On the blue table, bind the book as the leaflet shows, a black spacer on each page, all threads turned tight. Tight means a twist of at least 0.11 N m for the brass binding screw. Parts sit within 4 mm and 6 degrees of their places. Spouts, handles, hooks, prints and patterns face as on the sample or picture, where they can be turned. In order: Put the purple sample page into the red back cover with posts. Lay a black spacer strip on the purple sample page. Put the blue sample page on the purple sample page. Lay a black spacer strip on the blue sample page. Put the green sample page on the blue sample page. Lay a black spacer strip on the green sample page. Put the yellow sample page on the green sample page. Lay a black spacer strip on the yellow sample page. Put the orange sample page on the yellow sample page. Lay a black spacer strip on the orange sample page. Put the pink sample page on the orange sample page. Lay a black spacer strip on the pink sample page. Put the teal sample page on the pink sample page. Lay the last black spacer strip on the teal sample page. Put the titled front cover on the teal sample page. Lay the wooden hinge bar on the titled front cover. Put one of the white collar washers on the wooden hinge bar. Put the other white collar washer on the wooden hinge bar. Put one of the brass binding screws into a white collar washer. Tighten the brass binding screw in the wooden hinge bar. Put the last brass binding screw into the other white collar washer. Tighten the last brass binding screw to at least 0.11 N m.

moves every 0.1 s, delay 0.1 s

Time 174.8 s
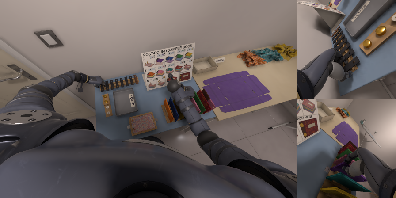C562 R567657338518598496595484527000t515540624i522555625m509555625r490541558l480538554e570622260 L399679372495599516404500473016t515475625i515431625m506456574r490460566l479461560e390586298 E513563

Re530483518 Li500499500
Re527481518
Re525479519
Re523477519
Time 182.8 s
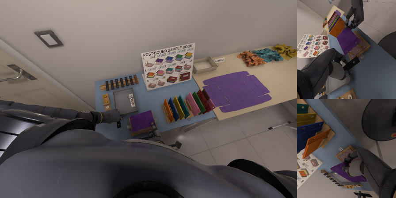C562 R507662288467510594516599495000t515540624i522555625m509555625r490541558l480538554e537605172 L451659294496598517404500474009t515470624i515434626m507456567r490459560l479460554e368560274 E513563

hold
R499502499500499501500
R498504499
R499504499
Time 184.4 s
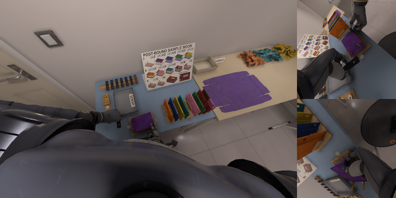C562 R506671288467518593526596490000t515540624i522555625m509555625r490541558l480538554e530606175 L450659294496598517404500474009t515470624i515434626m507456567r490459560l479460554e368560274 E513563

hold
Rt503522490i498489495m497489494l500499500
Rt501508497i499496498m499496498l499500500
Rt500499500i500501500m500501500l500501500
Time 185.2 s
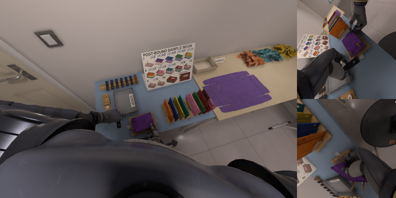C562 R506671288467519593526596489005t516537624i522557625m509557625r490541558l479538554e530606176 L450659293496598517404500474009t515470624i515434626m507456567r490459560l479460554e368560274 E513563

Ri501503500m498504500r500499506
Ri501502500
Rl500500502
R501500500m499501500r500500502
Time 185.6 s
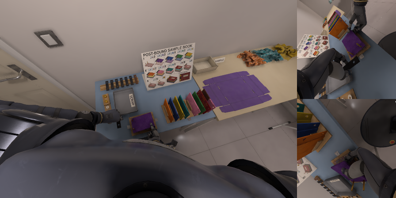C562 R506671288467519593526596489014t515532624i523561625m508561625r491540563l479538557e530606176 L450659293496598517404500474009t515470624i515434626m507456567r490459560l479460554e368560274 E513563

R509501500m499502501r500500502e513505499
R518501500m498502501l500501501
R523500499r500501502
R524499498m499502501l500501501
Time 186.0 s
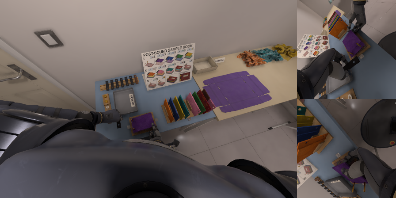C562 R510671288467519593526596489015t515532624i523562625m506561625r491540565l479538558e535607175 L451659293496598517404500474009t515470624i515434626m507456567r490459560l479460554e369560274 E513563

R521494496e511496492
R517489493m501499500e504491489
R512486492499498502500e511493489
R513485492497495504500e529499492
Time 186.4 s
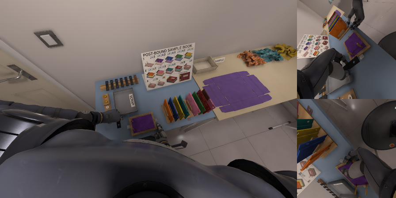C562 R518668286467519593526596489016t515532624i523562625m506563626r491541566l478539559e540606172 L450659293496598517404500474009t515470624i515434626m507456567r490459560l479460554e368560274 E513563

R524484489493489506500e557502495
R537484486489483507500e576501499 L503499500
R546480487486479504500e579499507 L511494499
R549476493485478500500e581498519 L520488497500501500500
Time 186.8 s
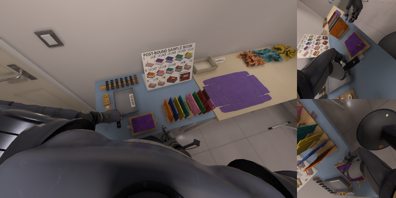C562 R528662281452525584520596483015t515532624i523562625m506562626r491541566l478539559e562606170 L451659293496598517404500474009t515470624i515434626m507456567r490459560l479460554e369560274 E513563

R544472505486478494500e576504537 L527488495
R536471516487479489500e570509556 L531490494499501500500
R526471527488480485500e554517572 L533493494499501499500
R518472534489481483500 L533497495500501499500
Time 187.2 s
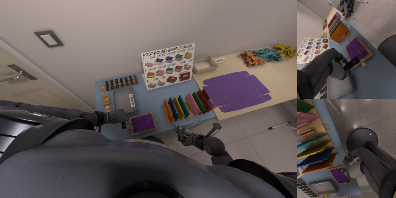C562 R545652281432544558534590472015t515532624i523562625m506562626r491541566l478539559e593607184 L461654292496599517403500475009t515470624i515434626m507456567r490459560l479460554e370567276 E513563

R510474539491483482500 L527503496
R503476541492484482500 L519508496
R498480539494485482500 L510508497
R494485535495487484500e503495579
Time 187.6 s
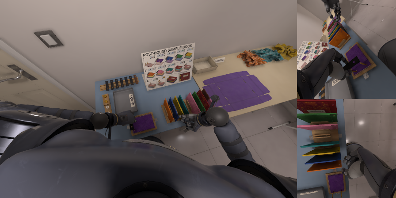C562 R550642295435568532563573473015t515532624i523562625m506562626r491541566l478539559e601617220 L473655289497599517403501476009t515470624i515434626m507456567r490459560l479460554e375580277 E513563

R492488532496489486500e519474578
R492490531496489485500e523459579
R492492531496488484500e514453577
R490494532496487483500e501451572
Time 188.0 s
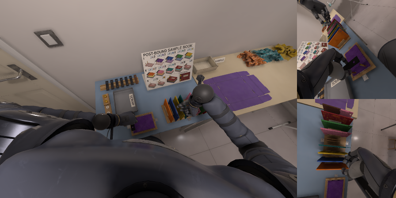C562 R547637308448584516582554482015t515532624i523562625m506562626r491541566l478539559e606608254 L474656289497599517403501475009t515470624i515434626m507456567r490459560l479460554e376582277 E513563

R488497533496486481500e488452568
R486501533496485478500e475454564
R486506529496485477500e466460556
R487511524497484477500e461468545
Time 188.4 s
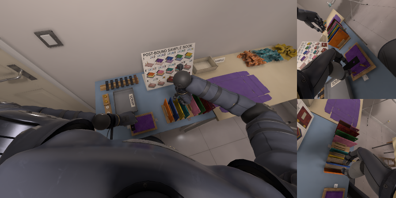C562 R543637323477597501597523500015t515532624i523562625m506562626r491541566l478539559e598584290 L474656289497599517403501475009t515470624i515434626m507456567r490459560l479460554e376582277 E513563

R490517518498485478500e459479533
R492520513498486479500e461488523
R495519507499488483500e467495515
R497515502499492488500e478499508
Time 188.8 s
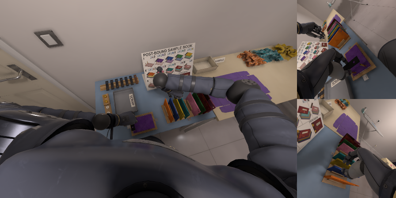C562 R540643330506600496598495519015t515532624i523562625m506562626r491541566l478539559e584578299 L474656289497599517403501475009t515470624i515434626m507456567r490459560l479460554e376582277 E513563

R499508500500496494500e488500504
hold
R500500500
hold
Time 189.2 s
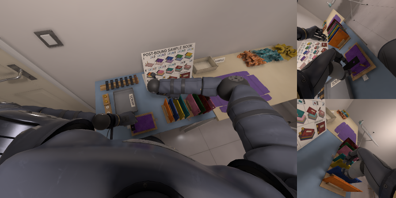C562 R540647331518598496595483527015t515532624i523562625m506562626r491541566l478539559e578577302 L474656289497599517403501476009t515470624i515434626m507456567r490459560l479460554e376582277 E513563

R500502499 L500501500500501499500
R500508499 L498507500501501496500
R500513499499500501500 L497513500502500492500
R500515499 L496517500503500490500
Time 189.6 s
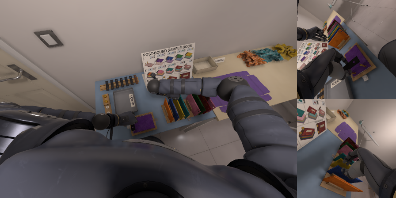C562 R540648331518598496595484527015t515532624i523562625m506562626r491541566l478539559e578578301 L474657289500599517403504476009t515470624i515434626m507456567r490459560l479460554e375581276 E513563

R500516499 L496517499503500490500
R500516499 L497514499503500491500
R500514500 L498511499502500493500
R500508500 L499508499501500496500
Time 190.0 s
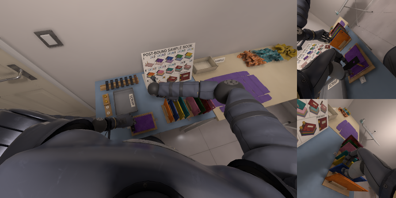C562 R540655330517598495595485527015t515532624i523562625m506562626r491541566l478539559e577582300 L473664289514597521405519477009t515470624i515434626m507456567r490459560l479460554e374582270 E513563

R500502500 L501505500
Rt499499501 L502503500
hold
Rt499498501 L501501500
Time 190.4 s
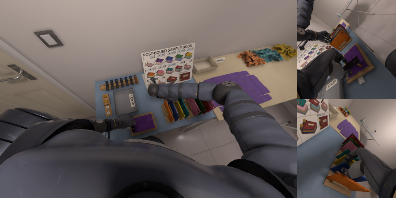C562 R540657330517598495595485527015t515532624i523562625m506562626r491541566l478539559e576583300 L473667289517596522405522477009t515470624i515434626m507456567r490459560l479460554e374583267 E513563

L501501501
L501502500499500502500
Rt500499500 L501504500499500504500
L501508500
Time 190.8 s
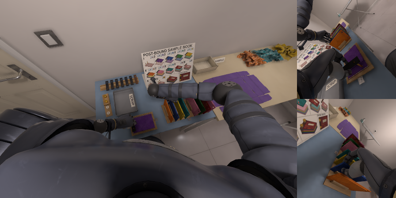C562 R540657330517598495595485527016t515532625i523562625m506562626r491541566l478539559e576583300 L473667289516596521405521477009t515470624i515434626m507456567r490459560l479460554e375584268 E513563

L500512500499500502500
Rt500499499 L500514500499500502500
L500514500500500502500
Rt500498500 L500513500
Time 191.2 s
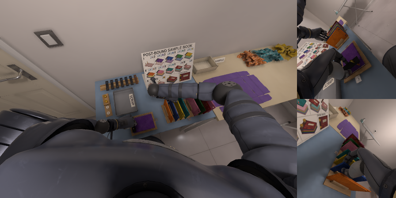C562 R540657330517598495595485527015t515532624i523562625m506562626r491541566l478539559e576583300 L473672289512597520404517477009t515470624i515434626m507456567r490459560l479460554e376587269 E513563

L500511499500500501500
Rt500497501 L500507500
hold
hold
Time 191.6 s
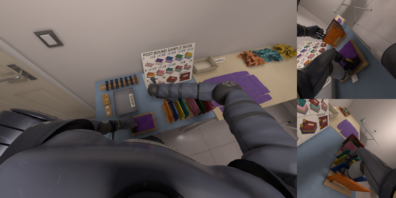C562 R540657330517598495595485527015t515532624i523562625m506562626r491541566l478539559e576583300 L473677289511597521404516477009t515470624i515434626m507456567r490459560l479460554e378590268 E513563

Lt501496499m500500501
Lt500498499i500502499
Lt500501500i500499500m500500499
Lt500501500i500498500m500500499
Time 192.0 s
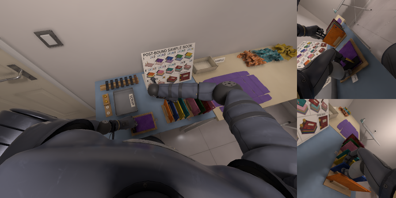C562 R540657330517598495595485527016t515531624i523562625m506562626r491541566l478539559e576583300 L473677289511597521404516477010t515470624i515434626m507456568r490459560l479460554e378590268 E513563

Lt500503500i500497500
Lt500504500i500496500
Lt500507500i500496500m500500502r500500502l500500501
Lt500507500l500500502
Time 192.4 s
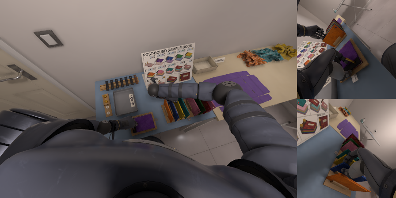C562 R540657330517598495595485527016t515532624i523562625m506562626r491541566l478539559e576583300 L473677289511597521404516477014t515473624i515431626m507456567r490459560l479460554e378590268 E513563

Lt500506500m500500505r500500502
Lm500500505r500500502l500500502
Rt500497501 Lt500501500
L500493499t500499500r500500502l500500502
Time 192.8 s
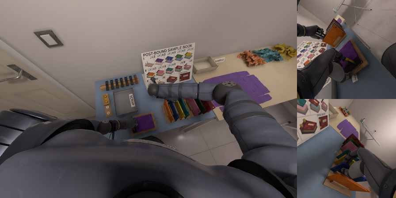C562 R540657330517598495595485527016t515531624i523562625m506562626r491541566l478539559e576583300 L473677289511597521404515477022t515479624i515428626m507457572r490459563l478460557e378590268 E513563

L500481499t500498500i500501500m500500501
L500472500r500500502
L500469501r500501501l501501501
L496473509499499501500
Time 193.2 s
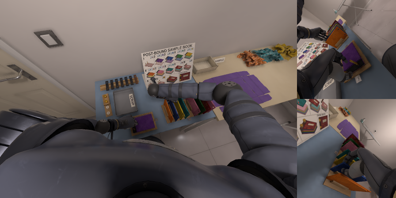C562 R540657330517598495595485527016t515531625i523562625m506562626r491541566l478539559e576583300 L473670289511597521404516477021t515478624i515429626m507457574r490459565l478460559e376586270 E513563

Rt501498500 L489481521499499502500
L483489531497497505500
L480496538494493509500
Rt500498500 L478500542493492511500
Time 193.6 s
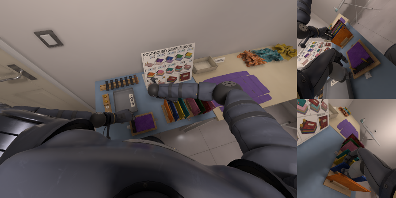C562 R540657330517598495595485527016t515531625i523562625m506562626r491541566l478539559e576583300 L469661297506598519404511474020t515478624i515429626m507457574r490460566l479461559e373577276 E513563

L476501544493493511500
L474502545494494509500
L473503545496494507500
L472503544497495506500
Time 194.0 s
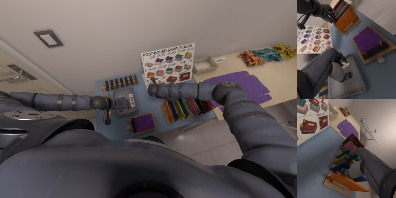C562 R540657330517598495595485527016t515532624i523562625m506562626r491541566l478539559e576583300 L458661315490599509407494464020t515478624i515429626m507457574r490460566l479461559e374571284 E513563

Rt500497500 L471504543497497505500
L470504543498498504500
L470505542498498503500e504494512
L469505541499499502500
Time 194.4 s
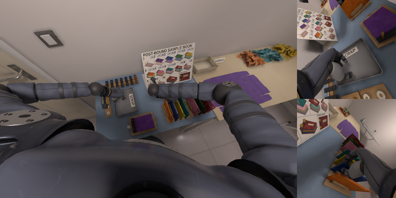C562 R540657330517598496595485527015t515532624i523562625m506562626r491541566l478539559e576583300 L445663334482598504410485459020t515478624i515429626m507457574r490460566l479461559e375568288 E513563

Rt500497501 L469505541
L468506540
Rt500497501 L467506540501502500500
L466506539502504499500
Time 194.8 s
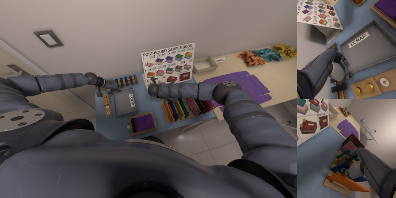C562 R540657330517598495595485527016t515531624i523562625m506562626r491541566l478539559e576583300 L431665352480598503411483459020t515478624i515429626m507457574r490460566l479461559e377568293 E513563

L464507538504505497500
L465509534505506494500
L467509530506508492500
L474509522507508492500
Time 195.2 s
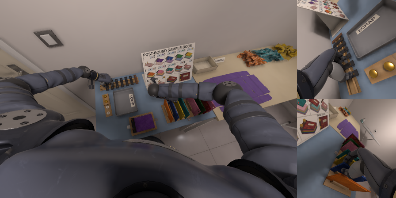C562 R540657330517598495595485527016t515531624i523562625m506562626r491541566l478539559e576583300 L417668368485599508407489464020t515478624i515429626m507457574r490460566l479461559e381574296 E513563

L483509514506506494500
L491507506
L497503502501502500500
hold
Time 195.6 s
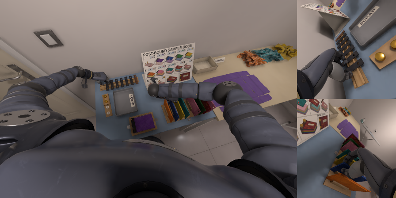C562 R540657330517598495595485527016t515531624i523562625m506562626r491541566l478539559e576583300 L409672375495599516404500472020t515478624i515429626m507457574r490460566l479461559e387582298 E513563

L500499500500500500500
Rt500498501i500501501m500498500 Li500502500
Rt500504500i500497500m500494499 L500503500t500498500i500504500
Rt500505500i500496500 L500507499t501494499i501507499m500500498r500500498l500500498
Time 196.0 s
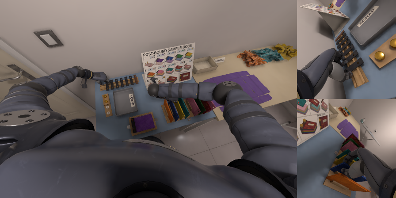C562 R540657330517598495595485527016t515531625i523563626m506561626r491541566l478539559e576583300 L409672375495599516404500472020t515478624i515430626m507457574r490460566l479461559e387582298 E513563

Rt500506500i500495500m500495500 L501510498t500498500i500503499m499500500r499500500l500500501
Rt500505500i500496500m500496500 L500510499i500498500m499500501r500500501l500500501
Rt500505500i500495500m500501500 L501510499m500500502
Rt500501500i500495500m500501500 L501510500
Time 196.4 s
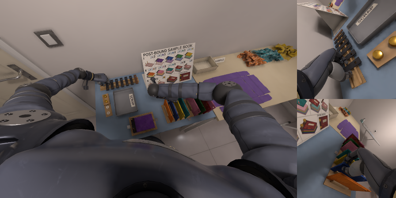C562 R540657330517598495595485527004t515537625i523557625m506556626r491541566l478539559e576583300 L409676375496599516404500472016t515475624i516432625m506457574r490460566l479461560e389585298 E513563

Rt500503499i500499499m500498499 L500507500
Rt501515494i499494497m499492497r499500498l500500499
Rt503527489i497488495m499487494r499500497l501500497
Rt504533484i496484493m499484492
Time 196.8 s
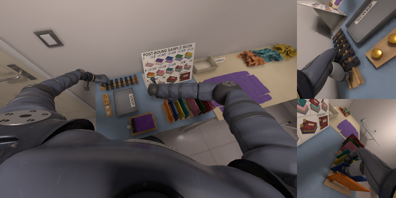C562 R540657330517598495595485527001t515539624i524556625m506556625r490541565l478539559e576583300 L409679375496599516404500472017t515475624i516431625m506457574r490460566l479461560e391587299 E513563

Rt504531484r500500497l502499498
Rl501499497
Rm496484491l501499498
hold
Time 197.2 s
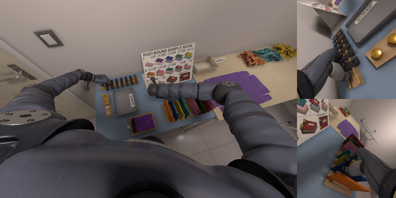C562 R540657330517598495595485527000t515540624i522555625m509555625r490540562l479538555e576583300 L409679375495599516404500472017t515475624i516431625m506457574r490460566l479461560e391587299 E513563

Ri499484493
Rt506530485
Rm502484492
hold
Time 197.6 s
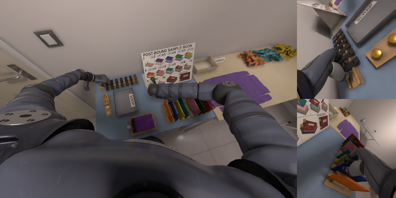C562 R540657330517598496595485527000t514540624i524555625m503555625r490540562l480538555e576583300 L409679375495599516404500472017t515475624i516431625m506457574r490460566l479461560e391587299 E513563

hold
hold
R500486500 Lt500495500i500505500
R500470500e507483505
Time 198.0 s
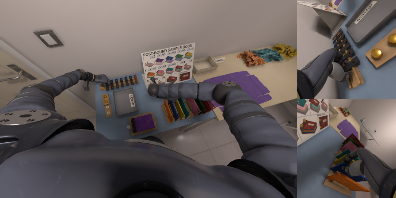C562 R540657330517598495595485527000t516540624i525555625m509555625r490540562l480538555e576583300 L409679375495599516404500472016t515475624i516431625m506457574r490460566l479461560e391587299 E513563

R500456500e508469510 Lt500495500i500505500
R500449500e508457513 Lt500498500
R502450500499501503500e511457510 Lt500497499i500505499m500500499r500500499l500500499
R504457500498503508500e519464503 Lt500495498i500506498m500500497r500500497l500500497
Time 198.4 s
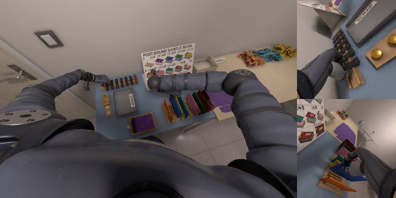C562 R540638330516599496595485527000t516540624i525555625m509555625r490540562l480538555e579571303 L410679375496599516404500472011t515471625i515435626m506457574r490460566l479461560e391587299 E513563

R508473500497506516500e530470495 Lt501494498i501507498l501500497
R513488500497508522500e540476487 L501498500m500500497r500500497
R515496500497508526500e546488479 L502487498m500500497r500500497l501499498
R513498498497507527500e547499473 L504476495501500501500t500494499m500500497
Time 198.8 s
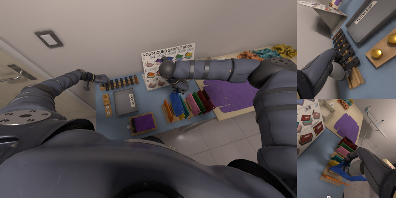C562 R543628330490599492598511518000t516540624i525555625m509555625r490540562l480538555e592558302 L410678374496599516404500472010t515471624i515436625m507456571r491460563l479461557e391587299 E513563

R510497497498506527500 L512474484502503503500m500500497r499499498l500499498
R507497497499505527500 L522479471502506504500
R505497497500505527500 L528487461503508505500e478473484
R503496497501504528500 L531493457503509506500m500500499r500499498l500500499
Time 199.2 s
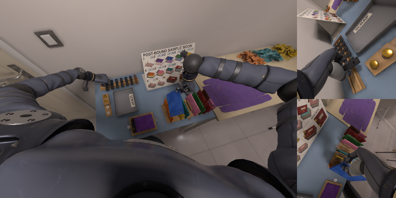C562 R545626329451587492586549509000t516540624i525554625m509555625r490540562l480538555e611559289 L416668366491598519403496478010t515471624i516436625m507456568r490459560l479460554e381577293 E513563

R501496498502503528500 L531497456502508505500
R498495498503502528500 L530498456502507503500
R496495498504501527500 L528498455501505502500
R495495497505501527500 L527498454
